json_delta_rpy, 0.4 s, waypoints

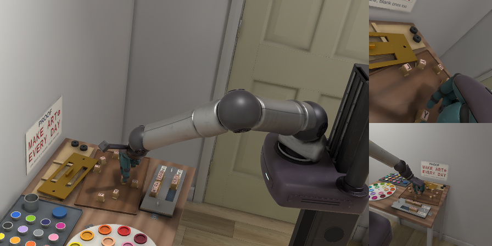R 565 -60 40, 0 0 -100, 25 -97 0, 12, tips 15 28 125, 15 66 126, 7 44 74, -10 40 66, -21 39 59. Base. Camera 533 1216 1005, -9 -86 -51, -99 2 14

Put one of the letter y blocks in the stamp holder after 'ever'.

{"arm": {"position": {"x": 0.5, "y": -0.3, "z": -12.7}, "grip": 0.05, "thumb": {"thumb_x": 0.0, "thumb_y": 5.0, "thumb_z": 0.0}, "index": {"index_x": 0.0, "index_y": -6.0, "index_z": 0.0}, "middle": {"middle_x": -0.8, "middle_y": -0.1, "middle_z": 0.2}, "ring": {"ring_x": 0.0, "ring_y": -0.1, "ring_z": 0.0}, "little": {"little_x": -0.5, "little_y": -0.2, "little_z": 0.1}}, "base": {"forward": 0.1, "left": -0.1, "turn_left": 0.0}}
